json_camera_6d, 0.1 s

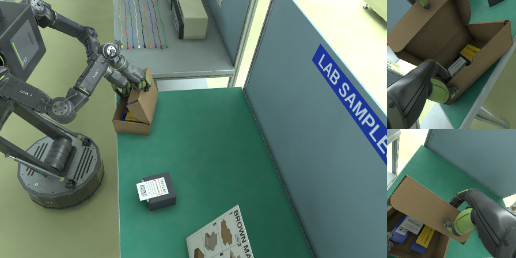R -250 -188 1298, -5 64 77, 100 9 -1, 35, tips 15 26 123, 23 77 125, 6 77 125, -9 40 64, -21 39 58. L -363 -169 1482, 12 68 72, -94 -17 31, 0, tips 18 -36 122, 23 -49 125, 6 -45 121, -10 -42 56, -22 -41 51. Base. Camera 1117, 10 -63 -77
{"right": {"position": [-0.250, -0.188, 1.298], "rotation": [0.076, -0.762, 0.643, 0.996, 0.091, -0.011], "gripper": 0.035, "thumb": [0.015, 0.026, 0.123], "index": [0.023, 0.077, 0.125], "middle": [0.006, 0.077, 0.125], "ring": [-0.009, 0.040, 0.064], "little": [-0.021, 0.039, 0.058]}, "left": {"position": [-0.363, -0.169, 1.482], "rotation": [-0.332, 0.710, -0.621, -0.936, -0.167, 0.309], "gripper": 0.000, "thumb": [0.018, -0.036, 0.122], "index": [0.023, -0.049, 0.125], "middle": [0.006, -0.045, 0.121], "ring": [-0.010, -0.042, 0.056], "little": [-0.022, -0.041, 0.051]}, "base": [0.000, 0.000, 0.000]}

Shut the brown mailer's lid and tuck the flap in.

{"right": {"position": [-0.265, -0.177, 1.313], "rotation": [0.076, -0.762, 0.643, 0.993, 0.114, 0.017], "gripper": 0.051, "thumb": [0.015, 0.009, 0.124], "index": [0.024, 0.078, 0.125], "middle": [0.006, 0.079, 0.126], "ring": [-0.009, 0.040, 0.065], "little": [-0.021, 0.039, 0.059]}, "left": {"position": [-0.366, -0.159, 1.496], "rotation": [-0.329, 0.715, -0.617, -0.939, -0.179, 0.293], "gripper": 0.000, "thumb": [0.021, -0.074, 0.102], "index": [0.017, -0.027, 0.113], "middle": [0.004, -0.031, 0.112], "ring": [-0.010, -0.042, 0.057], "little": [-0.021, -0.041, 0.051]}, "base": [0.000, 0.000, 0.000]}
